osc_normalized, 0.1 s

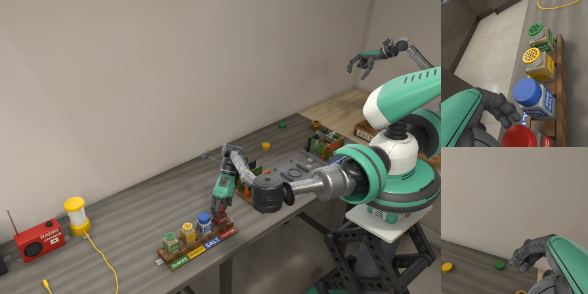R 446 -358 418, 14 45 -88, 99 -5 13, 60, tips 16 9 125, 24 84 125, 6 84 125, -10 41 66, -22 39 59. L 394 481 105, 0 0 -100, 55 -83 0, 55, tips 15 -12 124, 24 -82 126, 6 -82 125, -10 -41 66, -21 -39 60. Base. Camera -489 1158 1130, 66 -51 -56, -61 -79 0

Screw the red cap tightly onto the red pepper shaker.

[0.000, 0.000, 0.000, 0.000, 0.000, 0.000, -0.26, 0.000, 0.000, 0.000, 0.000, 0.000, 0.000, 0.000, 0.000, 0.000, 0.000, 0.000, 0.000, 0.000, 0.000, 0.000, -0.007, 0.000, 0.000, 0.000, 0.000, 0.000, -0.12, 0.000, 0.000, 0.000, 0.000, 0.000, 0.000, 0.000, 0.011, 0.000, 0.000, 0.000, 0.000, 0.000, 0.000, 0.000, 0.000, 0.000, 0.000]
